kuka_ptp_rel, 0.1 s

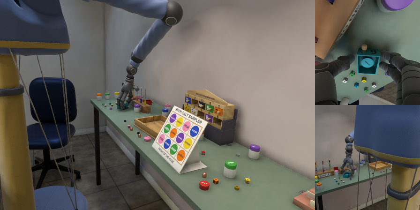R joints 80 34 -123 109 -45 -12 -43, 564 -98 31, -8 21 -97, -93 -37 0, 63, tips 0 -43 177, 15 42 178, -15 42 178. Torso joints 922. Base. Camera -338 -1343 442, 68 68 -26, 72 -70 4

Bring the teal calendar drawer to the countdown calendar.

GRIP(57.3)
SET_thumb({thumb_x 0.0, thumb_y 4.3, thumb_z 0.0})
SET_index({index_x 0.0, index_y -3.4, index_z 0.1})
SET_middle({middle_x 0.0, middle_y -3.4, middle_z 0.1})
